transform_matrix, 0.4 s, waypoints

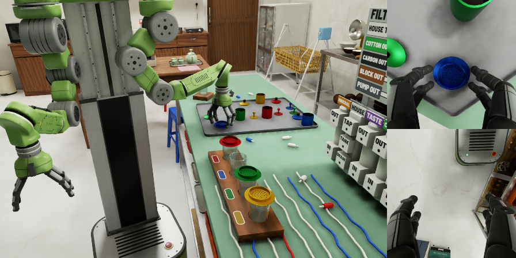R 357 -287 58, 0 0 -100, 0 100 0, 126, tips 18 -74 147, 18 74 147, -18 74 147, -18 -74 147. L 60 473 27, 0 -1 -100, 91 41 0, 73, tips 19 44 146, 18 -44 147, -18 -44 146, -18 44 146. Base. Camera 1167 -124 579, -84 34 -42, 39 92 -4
right matrix: -1.000 0.000 -0.001 0.357 0.000 1.000 0.000 -0.287 0.001 0.000 -1.000 0.058; gripper: 0.126; thumb: 0.018 -0.074 0.147; index: 0.018 0.074 0.147; middle: -0.018 0.074 0.147; ring: -0.018 -0.074 0.147
left matrix: -0.410 0.912 -0.001 0.060 0.912 0.410 -0.007 0.473 -0.006 -0.003 -1.000 0.027; gripper: 0.073; thumb: 0.019 0.044 0.146; index: 0.018 -0.044 0.147; middle: -0.018 -0.044 0.146; ring: -0.018 0.044 0.146
base: 0.000 0.000 0.000

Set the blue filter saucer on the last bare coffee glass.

left matrix: -0.410 0.912 0.000 0.060 0.912 0.410 -0.004 0.473 -0.003 -0.002 -1.000 0.023; gripper: 0.071; thumb: 0.019 0.043 0.146; index: 0.018 -0.043 0.147; middle: -0.018 -0.042 0.146; ring: -0.018 0.042 0.146
